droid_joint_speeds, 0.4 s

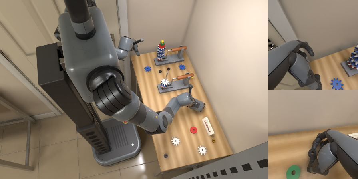R joints 28 18 -64 48 -8 -37 130, 605 -120 -1, 20 38 -90, 74 -67 -12, 10, tips 17 28 107, 26 64 108, 6 44 75, -13 40 67. L joints -34 34 -30 127 -27 -81 136, 330 308 169, 39 -12 -91, -4 -99 11, 36, tips 17 -10 113, 27 -82 114, 6 -43 75, -13 -40 67. Torso joints 932. Base. Camera 72 -495 1129, 13 47 -87, 95 -30 -2

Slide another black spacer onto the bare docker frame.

[-0.02, 0.09, 0.01, 0.19, 0.05, -0.11, -0.05, 0.94, 0.003, 0.007, -0.003, -0.001, -0.006, -0.004, 0.000, 0.000, -0.008, 0.000, 0.000, -0.008, 0.00, 0.00, 0.00, 0.00, 0.00, 0.00, 0.00, 0.63, 0.000, 0.000, 0.000, 0.000, 0.000, 0.000, 0.000, 0.000, 0.000, 0.000, 0.000, 0.000, 0.001, 0.000, 0.000, 0.000]
